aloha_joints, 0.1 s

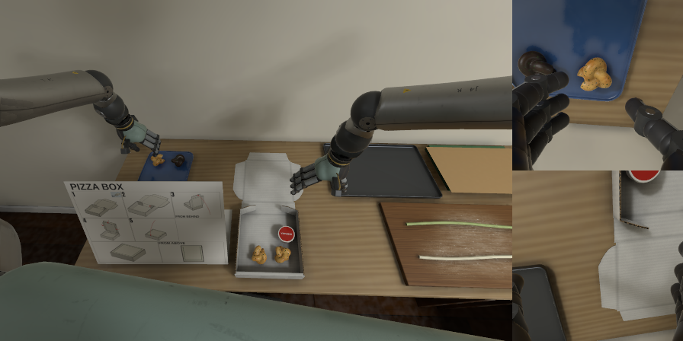R joints 105 29 -125 105 -54 7 67, 505 -130 162, 0 10 -99, -12 99 10, 126, tips 0 -82 141, 23 81 143, 0 81 143, -23 81 143. L joints 93 53 -123 64 -54 11 24, 612 518 115, 15 2 -99, -14 99 0, 55, tips 0 37 145, 23 -36 147, 0 -36 147, -23 -36 146. Torso joints 933. Base. Head 9 54. Camera 128 12 749, 57 9 -82, 15 -99 0
[1.618, 0.922, -2.151, 1.121, -0.941, 0.189, 0.426, 0.43, 0.000, 0.037, 0.145, 0.023, -0.036, 0.147, 0.000, -0.036, 0.147, -0.023, -0.036, 0.146, 1.825, 0.504, -2.184, 1.833, -0.946, 0.123, 1.172, 1.00, 0.000, -0.082, 0.141, 0.023, 0.081, 0.143, 0.000, 0.081, 0.143, -0.023, 0.081, 0.143, 0.933, 0.000, 0.000, 0.000, 0.150, 0.950]

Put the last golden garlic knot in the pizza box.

[1.511, 0.838, -2.117, 0.977, -0.908, 0.206, 0.531, 0.51, 0.000, 0.042, 0.145, 0.023, -0.041, 0.147, 0.000, -0.040, 0.147, -0.023, -0.041, 0.147, 1.824, 0.503, -2.184, 1.830, -0.946, 0.125, 1.171, 1.00, 0.000, -0.082, 0.141, 0.023, 0.081, 0.142, 0.000, 0.081, 0.142, -0.023, 0.081, 0.142, 0.933, 0.000, 0.000, 0.000, 0.150, 0.950]
